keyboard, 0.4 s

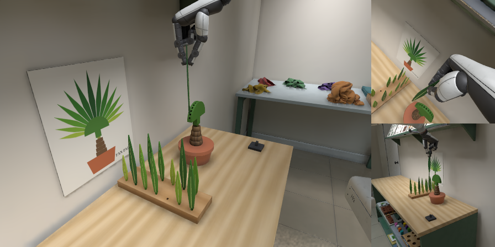R 4 90 716, -9 100 -4, -97 -8 22, 0, tips 22 55 176, 24 75 178, 9 64 89, -14 61 79, -31 60 72. Base. Camera 1315, 0 40 91, 100 1 0

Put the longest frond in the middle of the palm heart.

> d28 r30 w57 i1 e16 j1
